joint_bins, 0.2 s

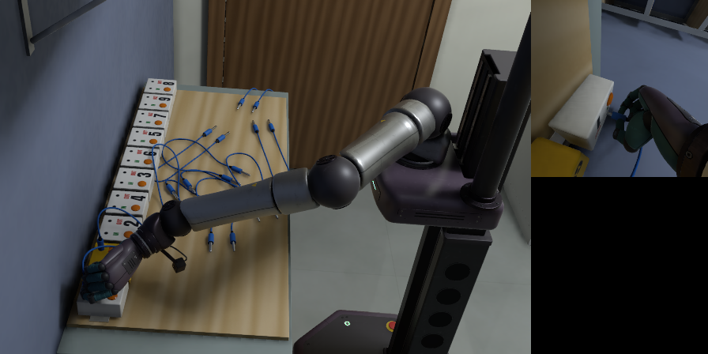R joints -51 90 -59 64 -14 -47 -4, 763 347 83, 90 3 -43, -1 100 4, 1, tips 15 35 106, 18 57 108, 7 45 63, -10 43 56, -22 42 51. Torso joints 791. Base. Camera 439 1262 1111, -2 -79 -61, -100 -3 7

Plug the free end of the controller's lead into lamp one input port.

129 130 129 125 130 129 126 0 128 128 128 128 128 128 128 128 128 128 128 128 128 128 128 128 128 128 128
